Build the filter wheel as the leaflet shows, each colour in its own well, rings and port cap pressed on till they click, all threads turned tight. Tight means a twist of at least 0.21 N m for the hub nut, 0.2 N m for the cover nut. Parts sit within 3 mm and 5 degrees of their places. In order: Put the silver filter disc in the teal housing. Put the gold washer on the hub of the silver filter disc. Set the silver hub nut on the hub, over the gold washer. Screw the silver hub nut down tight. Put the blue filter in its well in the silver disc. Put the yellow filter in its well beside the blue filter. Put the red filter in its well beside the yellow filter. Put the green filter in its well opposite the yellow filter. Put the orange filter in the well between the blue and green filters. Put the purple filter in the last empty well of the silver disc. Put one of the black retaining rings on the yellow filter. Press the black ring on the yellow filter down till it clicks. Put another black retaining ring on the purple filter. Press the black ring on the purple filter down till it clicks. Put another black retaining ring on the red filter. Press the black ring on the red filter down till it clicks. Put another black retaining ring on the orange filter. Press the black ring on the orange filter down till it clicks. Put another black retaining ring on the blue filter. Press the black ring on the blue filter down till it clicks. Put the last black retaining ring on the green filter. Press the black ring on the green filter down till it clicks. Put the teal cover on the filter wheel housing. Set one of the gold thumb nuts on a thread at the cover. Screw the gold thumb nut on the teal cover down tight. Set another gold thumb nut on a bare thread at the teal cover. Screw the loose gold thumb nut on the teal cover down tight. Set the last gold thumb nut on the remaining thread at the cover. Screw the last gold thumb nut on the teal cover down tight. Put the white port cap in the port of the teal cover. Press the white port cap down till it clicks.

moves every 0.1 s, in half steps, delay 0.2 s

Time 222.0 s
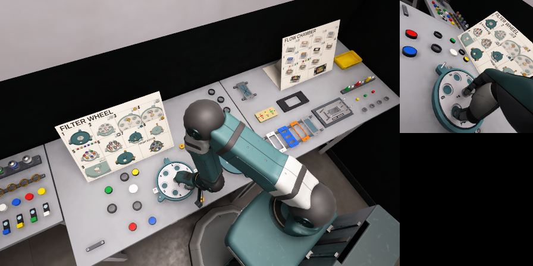C561 R499762329500600500414500550024t515519624i515572625m506543574e510623327

R506500534500510500500
R522500537500512500500
R532500531500512500500i499497500
R541500508500508500500i499495500
R544500482i500494500
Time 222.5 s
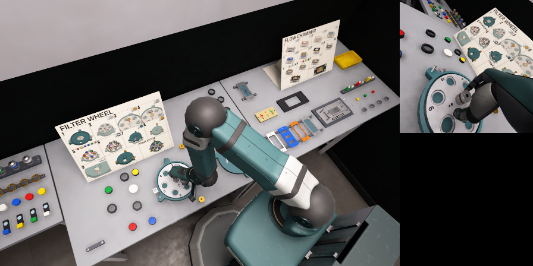C561 R499762337500600500418500557027t515519624i515579625m506543574e513622332

R524500466500496500500
R498502460500490500500i501495500
R481502464500486500500i502498500
R466502472500486500500
R457500494i501504500
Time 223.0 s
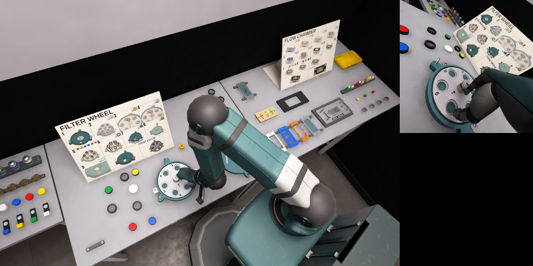C561 R503762330500600500415500553023t515519624i515570625m506543574e511624329

R459500517i500503500
R481500530500504500500
R506500534500510500500
R521500535500514500500i499501500
R532500531500512500500
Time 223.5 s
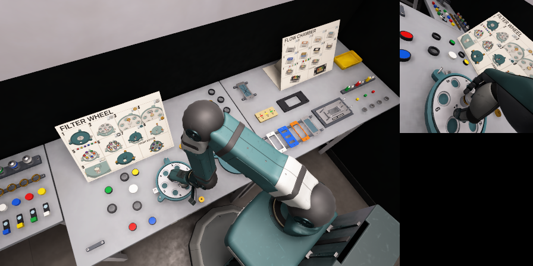C561 R496762333500600500415500552026t515519624i516576625m506543574e511622329

R543500508500508500500i498495499
R544500482i499494499
R522500467500496500500i500494500
R499500462500490500500i501496500
R481500464500486500500
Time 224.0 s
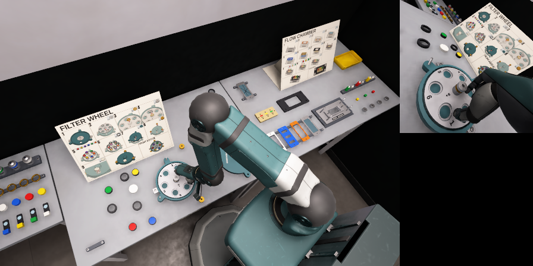C561 R505762334500600500418500557025t515519624i514574625m506543574e513624332

R466502472500486500500
R457502494i501504501
R459500517
R481498530500504500500i500502500
R504500535500510500500
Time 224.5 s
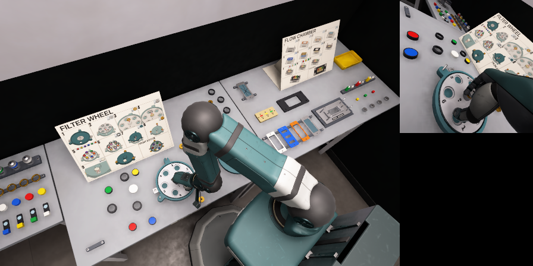C561 R498762329500600500414500550024t515519624i515573625m506543574e510623327

R516500532500510500500i499501500
R515500529500508500500
R497500516500502500500i499496500
R477500502500496500500i500495499
R478500497i500498499
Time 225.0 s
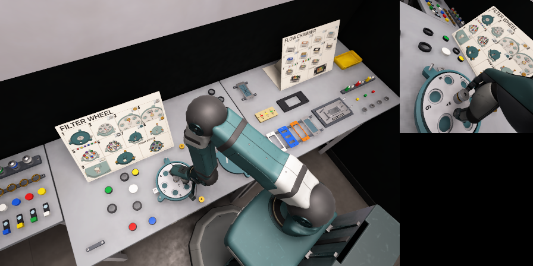C561 R498762337500600500417500556026t515519624i515577626m506543574e513623331

R491500499
R498498501i500501500
hold
hold
hold
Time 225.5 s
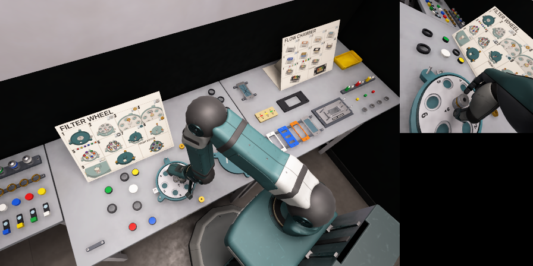C561 R494762337500600500416500554025t515519624i515574625m506543574e512622330

R514500497
R528498494500502500500
R529498502500506500500
R527500511500508500500
R538500499i500496500
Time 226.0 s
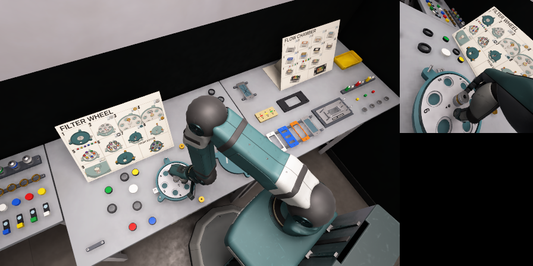C561 R497762336500600500417500555027t515519624i515578625m506543574e513622331

R542500481
R524502466499496498500i501495500
R498502460499490498500
R478500463500486500500
R466502472500488500500i501501501
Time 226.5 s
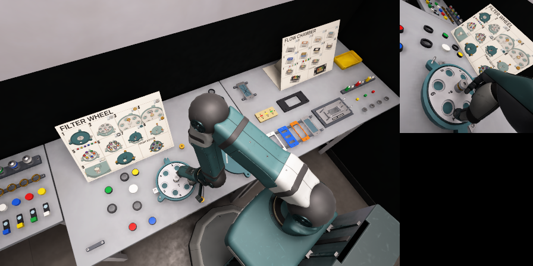C561 R505762333500600500417500556024t515519624i514573625m506543574e512624331

R458502496500492500500i500503501
R459500517500498500500i500503500
R481498530500506500500
R507500536500510500500i499502500
R521500535500512500500i499501500
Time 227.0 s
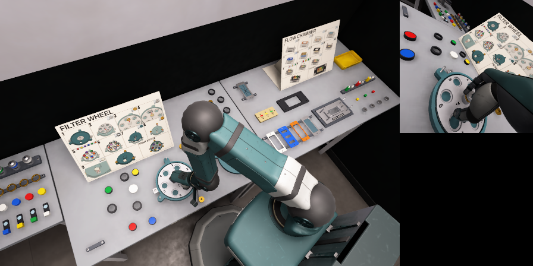C561 R496762332500600500414500552025t515519624i516574625m506543574e510622328

R531500531500512500500
R541500508500508500500i499494499
R544500482
R524500466500496500500
R499502462500490500500i501496500
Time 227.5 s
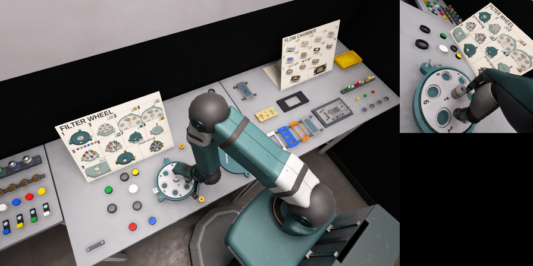C561 R504762336500600500419500558026t515519624i514576625m506543574e514623333

R481502464500486500500
R466502472500486500500
R457500494i500504501
R459500517
R481500530500504500500i500502500
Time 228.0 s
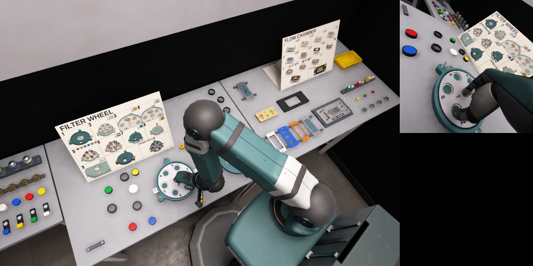C561 R500762328500600500414500550024t515519624i515572625m506543574e510624327

R507500536500510500500i500502500
R522500537500514500500i499501500
R532500531500512500500
R543500508500508500500i499495499
R543500482i500495499
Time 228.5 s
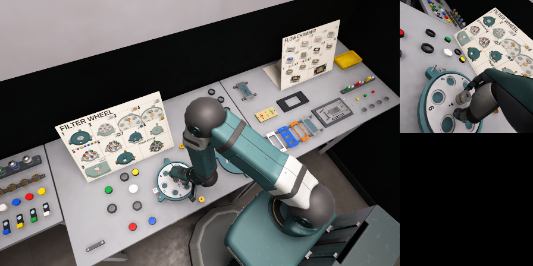C561 R499762337500600500418500557027t515519624i515578626m506543574e513623332

R522500467500496500500i500495499
R499500462499490498500i501496500
R480500463500486500500
R465500468500486500500
R453502494500490500500i500503500
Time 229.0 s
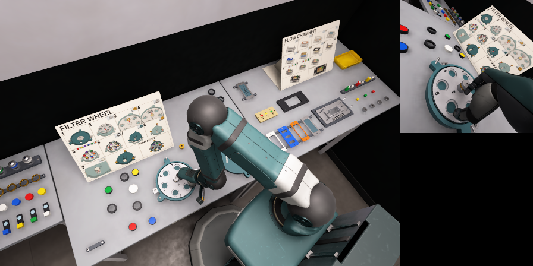C561 R503762330500600500415500553023t515519624i515571625m506543574e511624329

R452500520500498500500i500503500
R480498533500506500500
R511498536500510500500
R526500537500514500500
R538500533500514500500
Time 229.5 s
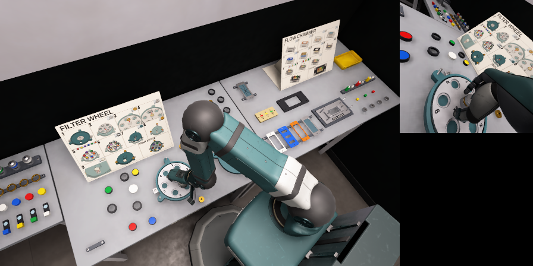C561 R496762334500600500415500553026t515519624i516577625m506543574e511622329

R548500508500510500500i499495500
R548500480
R521500465500494500500i500499500
R492500460500488500500
R474500465500486500500i500501500
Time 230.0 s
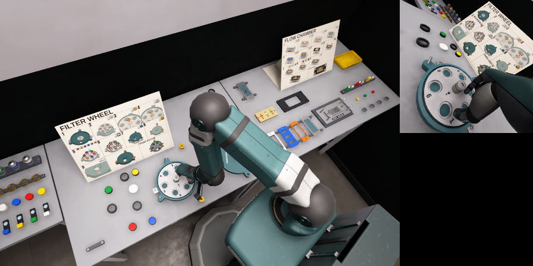C561 R506762335500600500419500559025t515519624i515574625m506543574e513624333

R464502471500486500500
R451502494500490500500i500505501
R452500520i500502500
R478498533500506500500
R509498535500512500500
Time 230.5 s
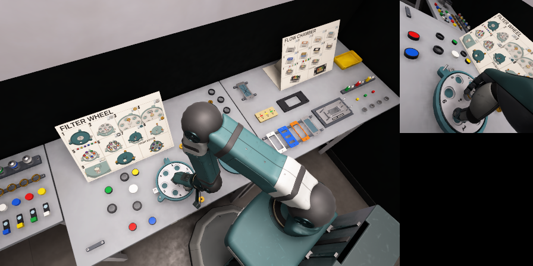C561 R497763329500600500413500550026t515519624i515575626m506543574e510623327

R520500531500512500500
R515500524500508500500i500497500
R497500514500502500500
R478500504500496500500i500495500
R478500499
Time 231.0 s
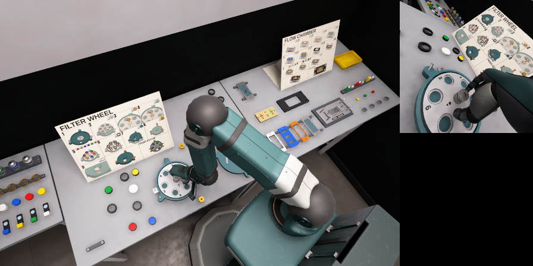C561 R497762337500600500417500556026t515519624i515576625m506543574e513622331

Ri499500500
Ri500501500
R500498500
R499500498
hold
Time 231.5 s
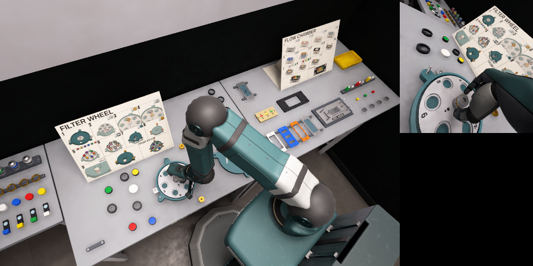C561 R494762337500600500416500555025t515519624i515574625m506543574e512622330

R500500500
hold
R508500497
R519500493
R527500499500504500500
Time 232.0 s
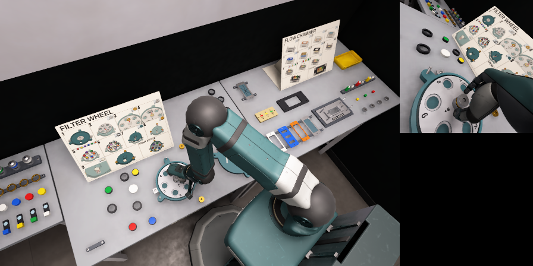C561 R495762337500600500416500555025t515519624i515575625m506543574e512622330

R529500511500508500500
R532500507
R541500489500504500500i500496499
R532500471500498500500
R512502462499492498500i500495500
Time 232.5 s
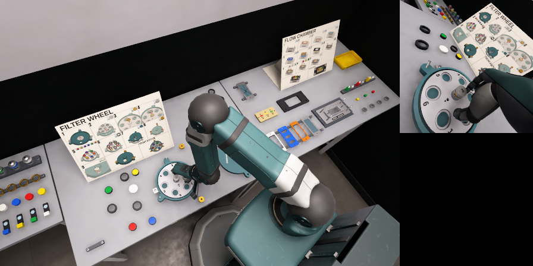C561 R503762337500600500419500558027t515519624i515578625m506543574e514623333

R489500459500488500500i501495500
R471500462500486500500
R456502480500488500500i501500500
R450500508i500502500
R465500527500502500500i500502500
